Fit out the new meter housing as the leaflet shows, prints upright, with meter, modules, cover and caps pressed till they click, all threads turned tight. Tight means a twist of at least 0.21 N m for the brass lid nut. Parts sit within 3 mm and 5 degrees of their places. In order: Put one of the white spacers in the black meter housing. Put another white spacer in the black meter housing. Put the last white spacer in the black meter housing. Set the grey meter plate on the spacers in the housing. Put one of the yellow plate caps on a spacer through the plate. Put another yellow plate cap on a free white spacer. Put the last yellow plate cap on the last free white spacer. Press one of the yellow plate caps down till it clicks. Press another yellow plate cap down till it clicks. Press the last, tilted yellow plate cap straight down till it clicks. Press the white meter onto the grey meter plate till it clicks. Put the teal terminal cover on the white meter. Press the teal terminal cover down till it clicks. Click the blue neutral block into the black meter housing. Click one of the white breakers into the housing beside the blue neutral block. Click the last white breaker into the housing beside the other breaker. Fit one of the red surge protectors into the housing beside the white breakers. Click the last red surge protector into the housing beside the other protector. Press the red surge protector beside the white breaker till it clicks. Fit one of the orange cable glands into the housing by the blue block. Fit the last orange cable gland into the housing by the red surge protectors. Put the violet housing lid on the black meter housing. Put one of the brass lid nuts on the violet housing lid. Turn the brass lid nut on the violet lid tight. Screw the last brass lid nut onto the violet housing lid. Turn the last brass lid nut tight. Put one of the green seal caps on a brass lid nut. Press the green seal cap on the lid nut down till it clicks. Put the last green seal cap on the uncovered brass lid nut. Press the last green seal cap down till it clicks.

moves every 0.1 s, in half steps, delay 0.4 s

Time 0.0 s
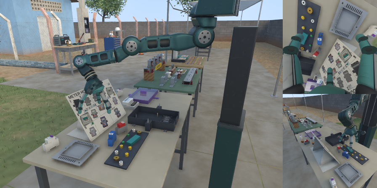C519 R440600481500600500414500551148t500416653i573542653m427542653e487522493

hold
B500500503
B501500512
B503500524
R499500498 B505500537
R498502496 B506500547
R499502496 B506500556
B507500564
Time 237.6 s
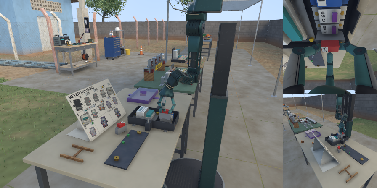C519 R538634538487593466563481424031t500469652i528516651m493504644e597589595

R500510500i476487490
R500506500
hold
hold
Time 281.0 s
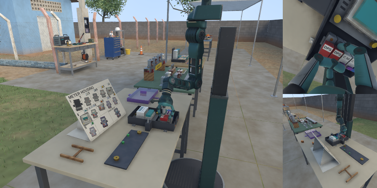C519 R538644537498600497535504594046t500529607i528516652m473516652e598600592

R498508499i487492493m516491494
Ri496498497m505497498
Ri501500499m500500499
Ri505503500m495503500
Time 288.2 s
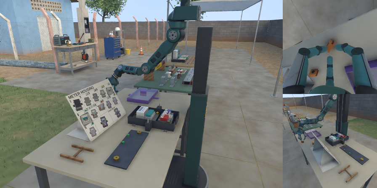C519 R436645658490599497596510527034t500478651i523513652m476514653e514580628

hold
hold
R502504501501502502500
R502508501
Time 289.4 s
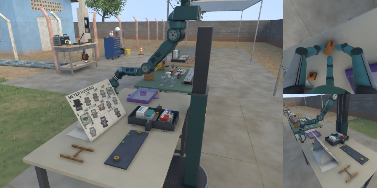C519 R437651658490599498596511526037t500474652i523513652m477513653e513579629

hold
hold
Rt500505500i495497500m505497500
Rt500511500i490494500m510494500
Rt500509500i492496500m508495500
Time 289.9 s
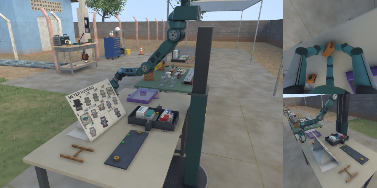C519 R437652658489599498596511526037t500474652i523513652m477513653e513579629

Rt500503498i495497497m505497497
Rt500508495i489494493m510494493
Rt500514492i483490489m517490489
R499492498
R497474497500498500500t500516493i486492492
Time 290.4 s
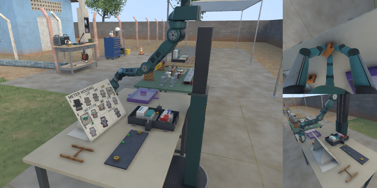C519 R437652658489599498596511526025t500479653i517510653m482510653e513579629

R486452487503490503500i490494494m510494494
R468430474509476508500i489494494m510494494
R452418457516462512500
R440410442521452517500
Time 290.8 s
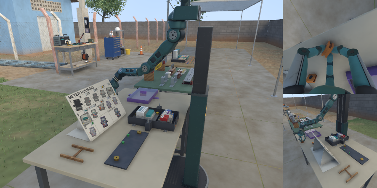C519 R436650658489599498596511526016t500477653i511506649m489506649e513580629

R439410430524446518500
R441408423526444520500
R448410419529442521500
R455410415531440522500
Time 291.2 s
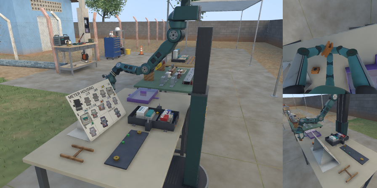C519 R427633649480598505585515551014t500476653i510506649m490506648e511580624

R463414413536440525500
R470414409541440526500i492494494m508495495
R481418405545440527500
R490420407552440529500
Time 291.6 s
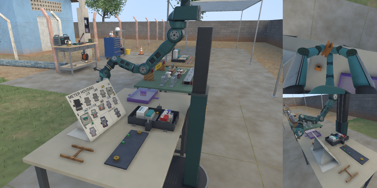C519 R415613632461591513552510585014t500476653i509505649m491505648e507579618

R502426412558442529500
R514430417561444531500i492494495m507494496
R526438424565448529500i491495494m509495494
R539444431568452528500
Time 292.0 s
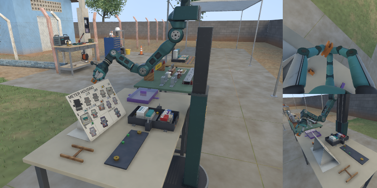C519 R410595612436574519509484598014t500476653i509505648m491505648e506580608

R549452438570456528500
R559460444574458525500
R568472447574460520500
R576484451577460515500
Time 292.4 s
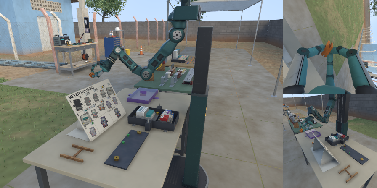C519 R415580595414547518482438577014t500476653i509505648m491505648e511585598

R581498454578458511500
R581510456578458505500
R580522459577458499500
R577534457575454493500
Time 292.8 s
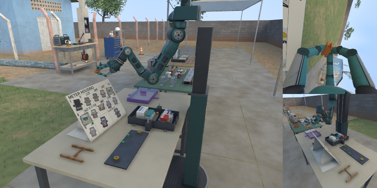C519 R429573583403524509479406525014t500476653i509505648m491505648e524592591

R576548451571450488500
R572558446566446483500
R571566442563440480500
R572572438560438477500
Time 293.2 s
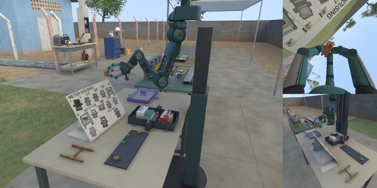C519 R447577573404524489482409463014t500476653i509505648m491505648e539598589

R576576437555436474500
R577578441548434472500
R570572453540440474500
R555556468530452481500
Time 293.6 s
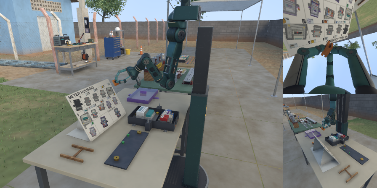C519 R464592560419547466498440420014t500476653i509505648m491505648e550600591

R545546477523462485500
R542542480521466486500
R537544483517472487500
R530550487514478490500
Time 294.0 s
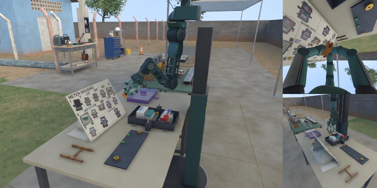C519 R479607550446572455527464410014t500476653i509505648m491505648e555600593

R521544494509484493500
R510522497
hold
hold
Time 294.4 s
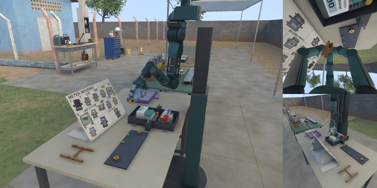C519 R488618546463582456543473414014t500476653i509505648m491505648e557601595

B499500500
B492500500
B480500500
B465500500
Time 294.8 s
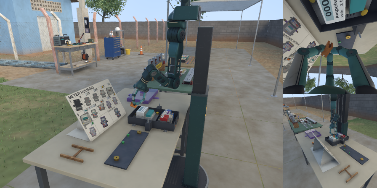C519 R489621546466583456546474415014t500476653i509505648m491505648e559601596

R510496497 B453500500
B445500500
B441500500
B442500500
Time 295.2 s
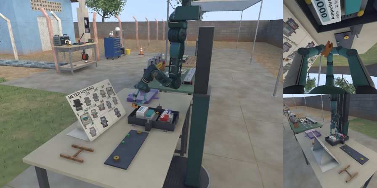C519 R495621544466583456545473415014t500476653i509505648m491505648e566601593

B445500500
B453500500
B464500500
B478500500
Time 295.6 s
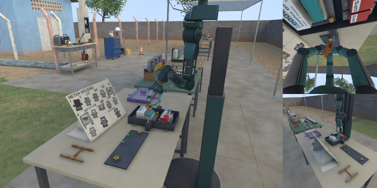C519 R520620534465583456546474415014t500476653i509505648m491505648e589601584

hold
hold
R491502505499500496500 B500500500
R499502504497502490500
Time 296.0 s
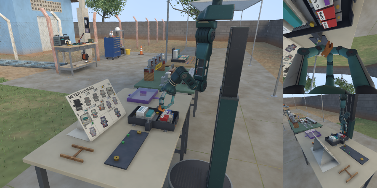C519 R536620528465583456546474415014t500476653i509505648m491505648e605601578

R512502505499502484500
R520504511510476485500
R520508519520446490500
R525512528529426494500
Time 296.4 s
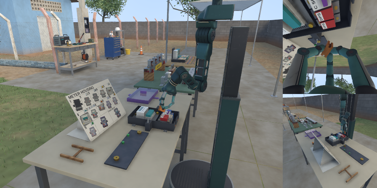C519 R535621529468584455544472415014t500476653i509505648m491505648e604601578

R540514537537422498500
R567516552545428504500
R591520564550440509500
R600524567549464511500
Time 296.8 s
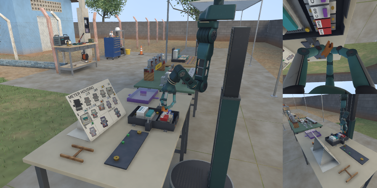C519 R541623533490591461568478430014t500476653i509505648m491505648e603601577

R590528562541484511500
R551538540523494506500
R515546515
R500538500502502499500
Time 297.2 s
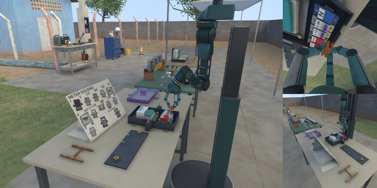C519 R558627546496600493592501462014t500476653i509505648m491505648e615600589

R499522496
R499510498
R502504499
hold
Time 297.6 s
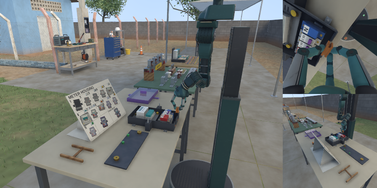C519 R564636552492600503593508464014t500476653i509505648m491505648e618598598

hold
R498502501
hold
hold
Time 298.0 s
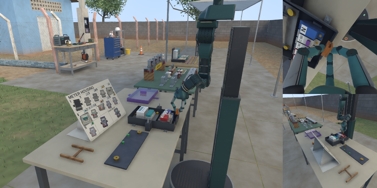C519 R565637551492600503593508464014t500476653i509505648m491505648e618598598

hold
hold
R503502497
R507504496
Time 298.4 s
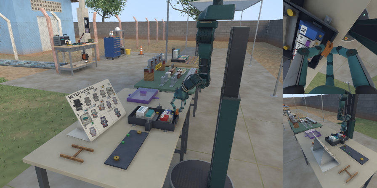C519 R564637551492600503593508464014t500476653i509505648m491505648e618598598

R505506496
R502508499
R500508500
R500510500
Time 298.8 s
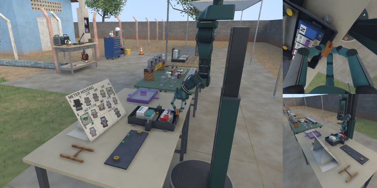C519 R565638551492600503593508464014t500476653i509505648m491505648e618598599

R500512500
R500512500
R500510500
R500510500
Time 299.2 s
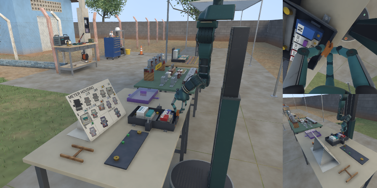C519 R565640551492600503593508464014t500476653i509505648m491505648e618598599

R500512500
R500512500
R500510500
R500510500
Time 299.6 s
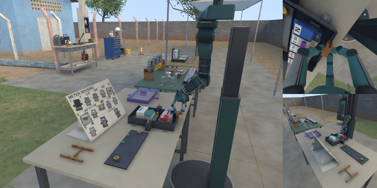C519 R566642551492600503593508464014t500476653i509505648m491505648e618598600

R499512498
R500512500
R500510500
R500508500
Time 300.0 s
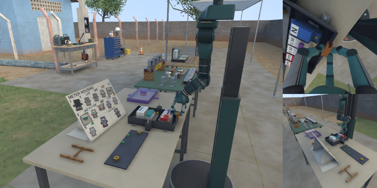C519 R566645551492600503593508464014t500476653i509505648m491505648e618598600

R499506498
hold
R500502500
hold
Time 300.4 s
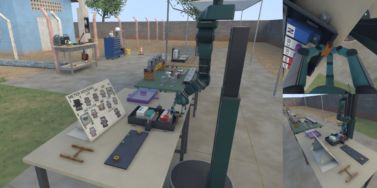C519 R566647551492600503593508464014t500476653i509505648m491505648e618598600

hold
Rt500517492i492495495m508496495
Rt500511495i499499499m501500499
Rt500502498i509505503m491505503
Rt500498499i514508504m487508504
Ri515508505m486508505
Rt500498500i509505503
R500498500i503502501m496502501
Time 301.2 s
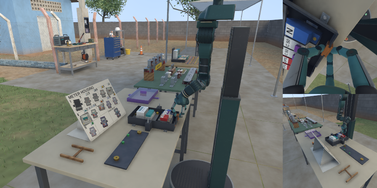C519 R566647551492600503593509464015t500476653i510505648m490506648e618598600

R500490500
R500482500
R500476500m501500500
R498472499
